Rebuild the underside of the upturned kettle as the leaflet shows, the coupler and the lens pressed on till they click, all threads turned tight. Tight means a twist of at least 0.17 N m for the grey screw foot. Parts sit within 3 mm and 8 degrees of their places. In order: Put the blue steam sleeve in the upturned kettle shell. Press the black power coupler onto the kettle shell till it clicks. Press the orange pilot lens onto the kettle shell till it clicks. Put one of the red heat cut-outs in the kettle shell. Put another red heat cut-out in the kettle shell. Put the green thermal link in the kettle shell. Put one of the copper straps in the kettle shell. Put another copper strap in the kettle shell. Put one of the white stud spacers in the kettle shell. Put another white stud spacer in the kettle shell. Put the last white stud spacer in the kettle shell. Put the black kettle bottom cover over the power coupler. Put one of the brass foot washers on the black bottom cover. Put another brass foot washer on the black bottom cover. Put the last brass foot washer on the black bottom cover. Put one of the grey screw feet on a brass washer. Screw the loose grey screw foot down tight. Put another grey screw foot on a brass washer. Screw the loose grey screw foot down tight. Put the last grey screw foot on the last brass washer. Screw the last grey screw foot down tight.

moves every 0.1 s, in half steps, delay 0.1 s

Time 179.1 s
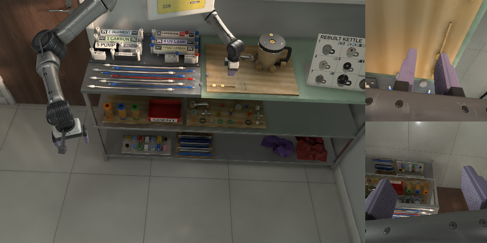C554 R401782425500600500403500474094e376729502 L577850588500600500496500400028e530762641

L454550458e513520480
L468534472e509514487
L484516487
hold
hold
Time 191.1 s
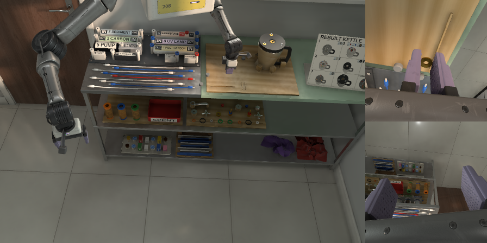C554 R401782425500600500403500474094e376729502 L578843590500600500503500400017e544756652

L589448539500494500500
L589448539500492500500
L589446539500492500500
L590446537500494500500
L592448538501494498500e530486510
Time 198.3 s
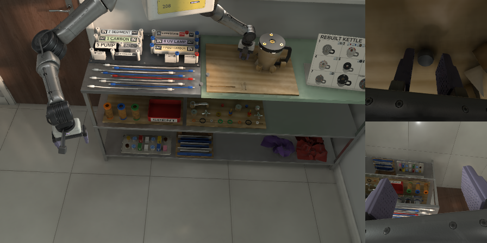C554 R401782425500600500403500474094e376729502 L606865640500600500596500473034e541769636

hold
L500502500
hold
L500500500500500500486
L500500500
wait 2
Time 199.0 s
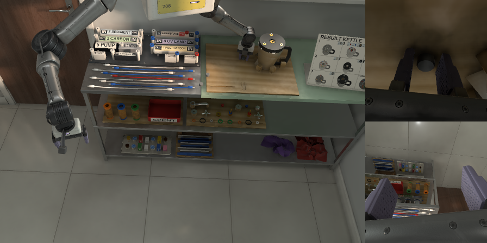C554 R401782425500600500403500474094e376729502 L606866640500600500596500473034e542769635

hold
hold
hold
hold
L500480500
L500458500
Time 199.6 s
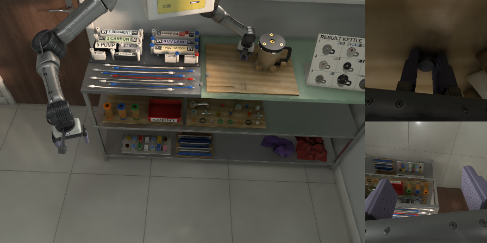C554 R401782425500600500403500474094e376729502 L606866640500600500596500473024e542769635

L499436502
L500422500
L500408500
L500398500
L500392500
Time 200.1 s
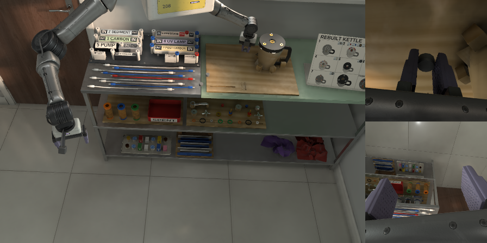C554 R401782425500600500403500474094e376729502 L606847640500600501596500473024e534764640

L503390499
L508390495497496501500
L519394493500488500500
L544412481500470500500
L573436469500454500500
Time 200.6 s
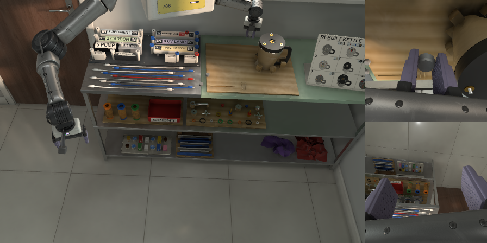C554 R401782425500600500403500474094e376729502 L608819639500600501598500478024e528755647

L594466458498440499500
L602488457500434500500e598558466
L603500455500432500500
L604500458500434500500
L598500459500436500500
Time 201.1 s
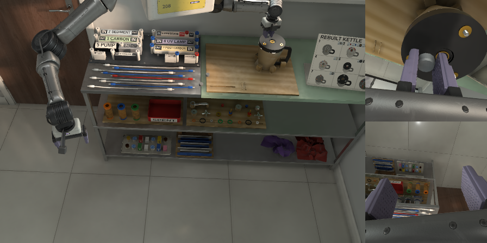C554 R401782425500600500403500474094e376729502 L632813629500600500595500533024e549767641

L589500462500442500500
L566500472501456498500
L544500481501472498500
L520500491500486500500
L508500495500494500500
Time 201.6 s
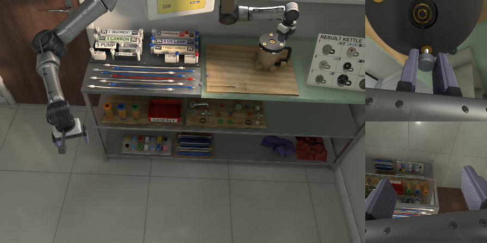C554 R401782425500600500403500474094e376729502 L650813621500600500574500567024e568775628

hold
hold
hold
L499504502
L499508502
L499510502
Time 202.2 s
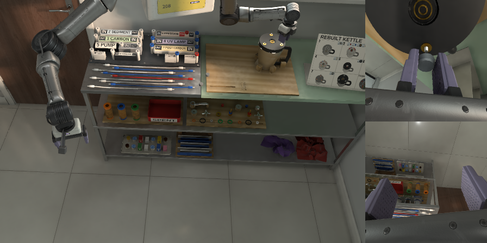C554 R401782425500600500403500474094e376729502 L650813621500600500573500568024e569775627

L500510500
L500510500
L500510500
L499510502
L499510502
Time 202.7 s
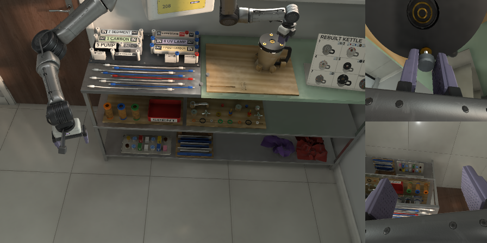C554 R401782425500600500403500474094e376729502 L650816621500600500574500568024e569776627

L500506500
L501504498
L500504500
L500508500
L500510500
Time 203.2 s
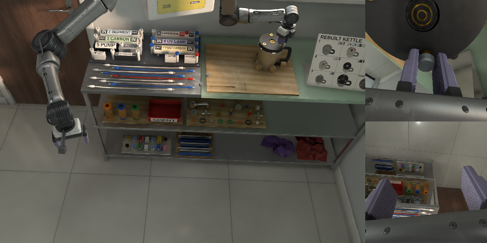C554 R401782425500600500403500474094e376729502 L650817621500600500574500568024e569776626

L500510500
L500506500
hold
hold
L499504502500550500500e504478538
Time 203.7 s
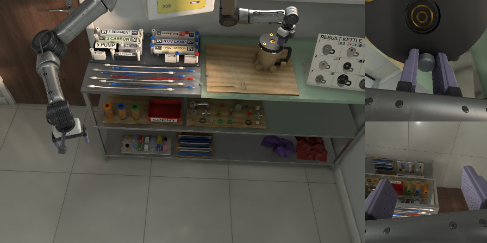C554 R401782425500600500403500474094e376729502 L650819621500600500574500568024e569776626

L501504503500600500500
L501504503500626500500
L500504500500626500500
L499502502500626500500
L499502502500628500500
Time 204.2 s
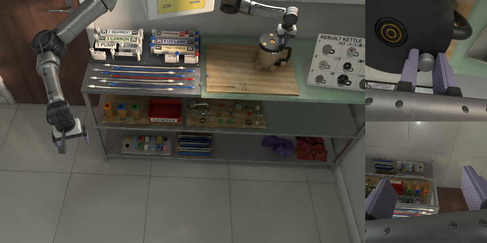C554 R401782425500600500403500474094e376729502 L651819621500600500597500475024e572764643

L500502500500628500500
L500502500502628501500e537434557
L500502500502628501500
L499502502500628500500
L497502501500628500500
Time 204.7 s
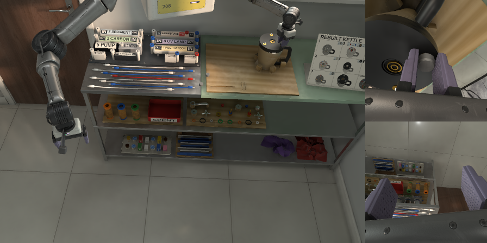C554 R401782425500600500403500474094e376729502 L651819621500600500530500405023e579752654

L497502501502628501500
L500502500502628501500
L499502502502626501500
L497502501500624500500e530462510
L497502501500622500500e509486504
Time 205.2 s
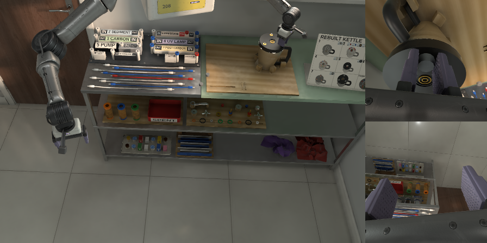C554 R401782425500600500403500474094e376729502 L651819621500600500427500432023e590736661

L497502501500620500500e506494502
L499502502502620501500e504496501
L499502502502620501500e504496501
L497502501500620500500e503498499
L498502503500620500500e502496501
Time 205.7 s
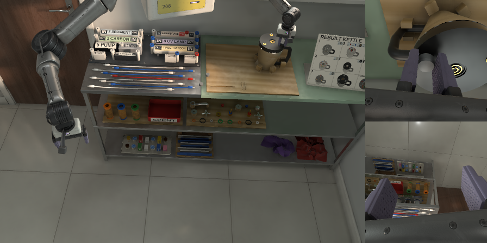C554 R401782425500600500403500474094e376729502 L650819621500600500405500532023e592733662

L499502502500620500500e500498500
L499502502500620500500e498502499
L499502502500620500500e506494502
L499502502500608500500e506494502
L499502502502586501500e492512497
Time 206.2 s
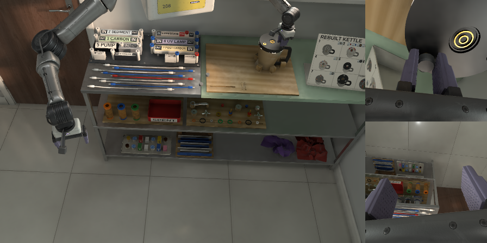C554 R401782425500600500403500474094e376729502 L650819621500600500481500598023e592732662

L499502502500554500510e482524495
L499502502500524500507
hold
hold
L501500498500500500500
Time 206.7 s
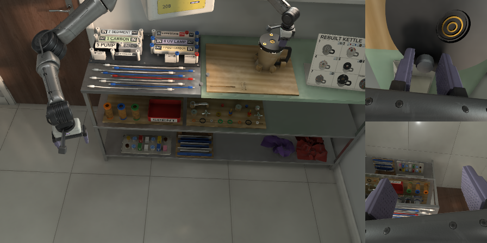C554 R401782425500600500403500474094e376729502 L650819621500600500514500599033e591734662

hold
L501500498500476500500e472538489
L501500498500430500500e435588467
L498502499500396500500e430598457
L498502499500384500500
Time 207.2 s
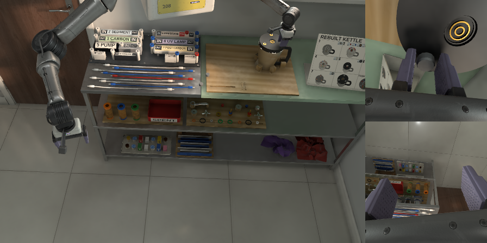C554 R401782425500600500403500474094e376729502 L650819621500600500474500596030e581748657

L502500501500382500500e462560459
L502500501500382500500
L500502500502382501500e471558450
L500502500502382501500e478548457
L500500500501384498500
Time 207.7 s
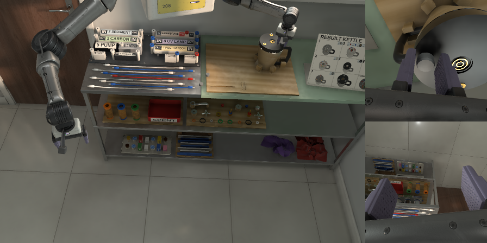C554 R401782425500600500403500474094e376729502 L650819621500600500406500534030e574760648

L502500501501384498500
L500500500500382500500
L498500499500382500500e486550429
L500500500500382500500
L501502498500384500500
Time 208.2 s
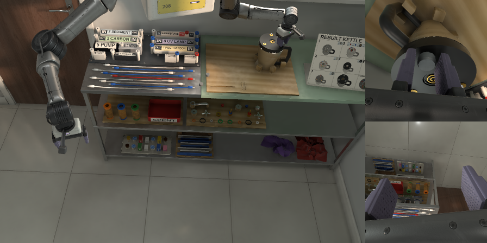C554 R401782425500600500403500474094e376729502 L650819621500600500423500436030e569771634

L500500500502384501500
L500500500502384501500e504536417
L500500500500382500500
L501502498500382500500
L500500500500384500500
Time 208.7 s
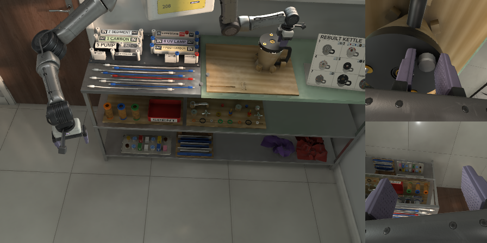C554 R401782425500600500403500474094e376729502 L650819621500600500518500402030e569781613

L500500500502384501500
L500500500502382501500
L501500498503382499500e534504403
L501500498501384498500
L501500498500384500500
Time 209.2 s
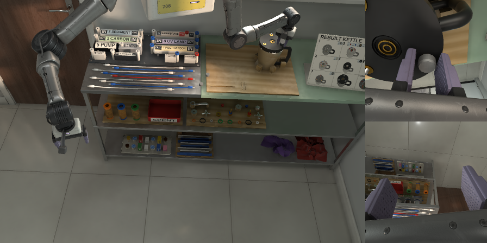C554 R401782425500600500403500474094e376729502 L650819621500600500594500466030e575785591

L501498503502396501500
L502498501502416501500
L500500500501446498490
L500500500501476498500
hold
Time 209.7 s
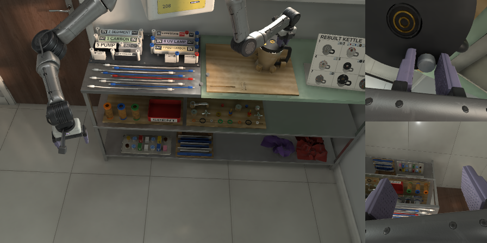C554 R401782425500600500403500474094e376729502 L650819621500600500593500538030e584782574

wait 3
L500500500500500500496
hold
hold
L500500500500548500500
L500500500500598500500
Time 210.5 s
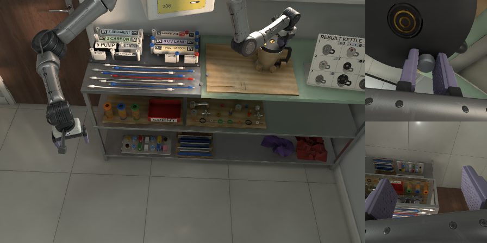C554 R401782425500600500403500474094e376729502 L650819621500600500593500536024e584782574

L501500503500622500500
L502500501499624502500
L500500500499624502500
L500500500500624500500
L500500500500624500500
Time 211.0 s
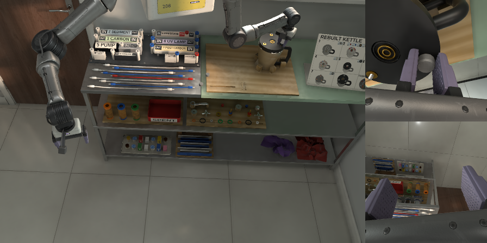C554 R401782425500600500403500474094e376729502 L651819621500600500569500427024e573784597

L500500500500624500500
L500500500500624500500
L500500500500624500500
L500500500502624501500e493470584
L500500500502624501500
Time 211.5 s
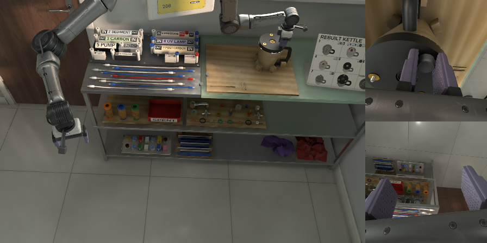C554 R401782425500600500403500474094e376729502 L651819621500600500466500406024e569779620

L500500500500624500500
L500500500500622500500
L499500502500622500500e511454574
L499500502500624500500
L499500502500624500500
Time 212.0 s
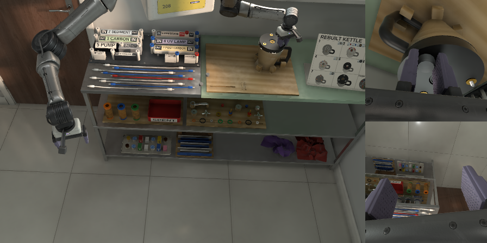C554 R401782425500600500403500474094e376729502 L650820620500600500403500476024e570770637

L499500502500622500500e526444560
L499500502500622500500
L499500502502624501500e533442548
L499500502502624501500
L499500502500624500500e539440540
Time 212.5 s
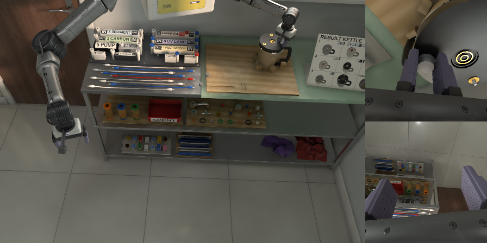C554 R401782425500600500403500474094e376729502 L650820621500600500435500576024e577755652

L501500503500624500500
L501500503502620501500e542442527
L501500503502598501500
L500500500502572501510
L500500500500538500506
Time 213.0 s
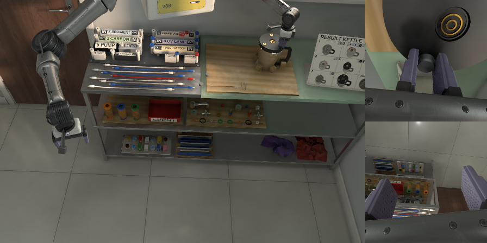C554 R401782425500600500403500474094e376729502 L650820621500600500527500596024e586741660

L500500500500514500500
hold
hold
hold
L502500501500492500500
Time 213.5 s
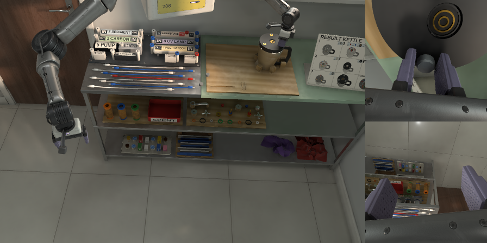C554 R401782425500600500403500474094e376729502 L650820621500600500538500593030e588738661

L503500499500454500500e481526492
L501500498500412500500
L498500499500388500500
L500500500501382498500e460558469
L500500500501382498500
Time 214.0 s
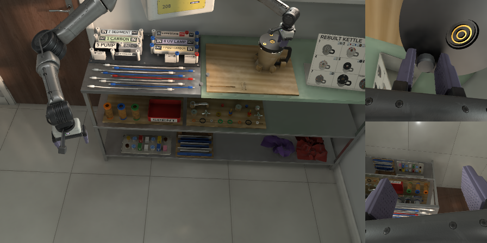C554 R401782425500600500403500474094e376729502 L650819621500600500477500597030e583745658

L499502497500382500500e463560457
L500500500500384500500
L500500500500384500500
L500502500500384500500e474556448
L500502500500384500500
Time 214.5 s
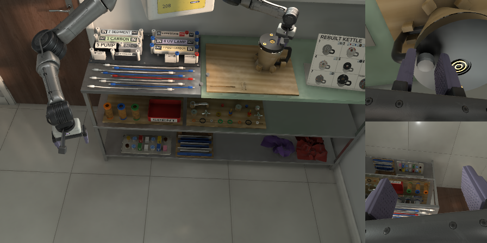C554 R401782425500600500403500474094e376729502 L650819621500600500404500529030e574759648

L500500500502384501500e480554435
L502500501502384501500
L501500498500382500500
L500502500501382498500
L500500500503384499500e496542421
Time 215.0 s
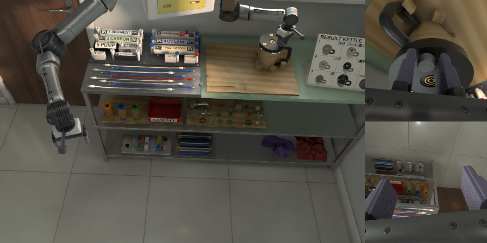C554 R401782425500600500403500474094e376729502 L650819621500600500428500431030e569773631

L500500500500384500500
L501500498500384500500
L500500500500384500500
L501500498500384500500
L500500500500382500500
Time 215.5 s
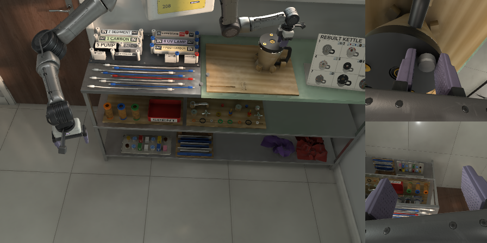C554 R401782425500600500403500474094e376729502 L650820621500600500522500403030e570782611

L500500500502384501500
L500500500502384501500
L501500498502384501500
L500500500500388500500
L500500500501406498500
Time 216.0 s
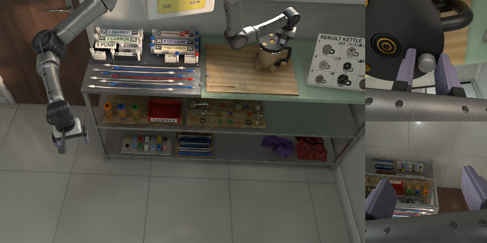C554 R401782425500600500403500474094e376729502 L650820621500600500596500470030e576785590

L502500501503430499490
L500500500502462501500
hold
hold
hold
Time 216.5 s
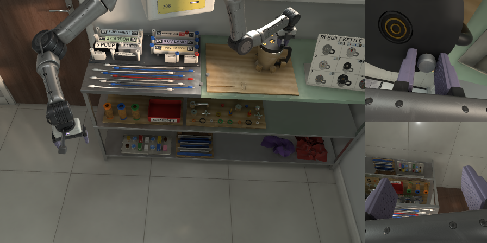C554 R401782425500600500403500474094e376729502 L650820621500600500599500513025e581784579

L500500500
L500500500500500500500
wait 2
L500500500500546500500
L500500500500592500500
L499500502500616500500
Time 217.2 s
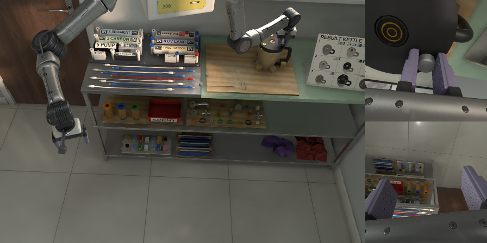C554 R401782425500600500403500474094e376729502 L650820621500600501600500492024e580784581

L500500500500618500500
L500500500500618500500
L500500500499618502500
L500500500499616502500
L500500500500616500500
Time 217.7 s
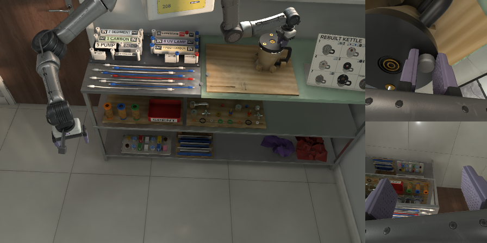C554 R401782425500600500403500474094e376729502 L651820621500600500543500410023e571784602

L500500500500618500500e488476581
L500500500500618500500
L500500500500618500500
L500500500500616500500
L500500500502616501500e507460574
